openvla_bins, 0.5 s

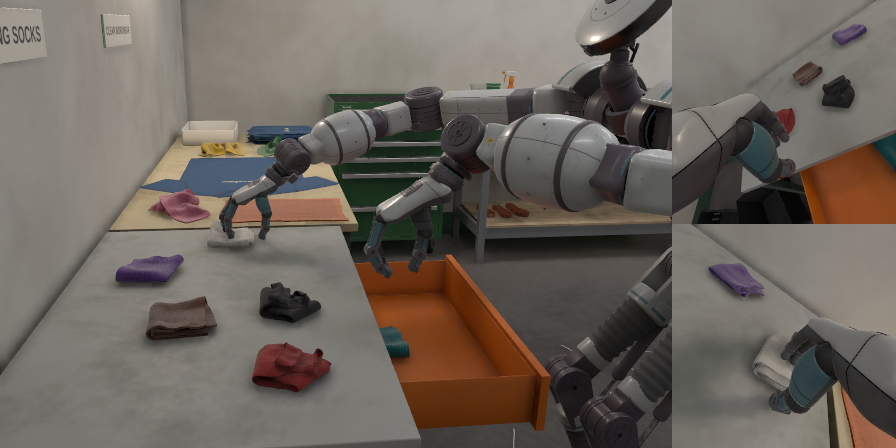R -254 24 1796, -9 95 29, -99 -5 -15, 66, tips 21 15 153, 29 101 155, 6 101 154. L 117 73 1164, 0 95 30, 98 -6 19, 34, tips 21 -31 153, 30 -85 154, 6 -85 155. Base. Camera 1394, 1 -95 -30

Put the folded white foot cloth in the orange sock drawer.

137 129 123 128 128 128 143 128 128 128 129 128 128 128 128 128 128 128 128 128 128 128 72 128 128 128 128 128 128 128 128 128 128 128 128
